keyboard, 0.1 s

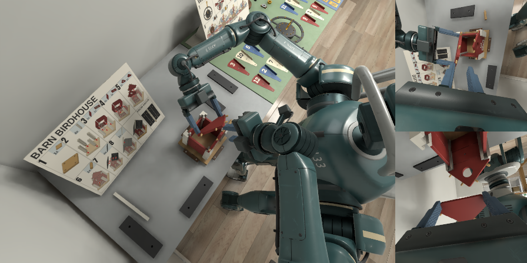R 99 586 271, 51 56 -65, 75 7 65, 96. L 145 490 197, -31 86 41, 52 51 -68, 28. Base. Camera 819, 9 92 37, 99 -10 0

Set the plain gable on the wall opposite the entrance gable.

R> d1 r1 s6 e1 l1 x10
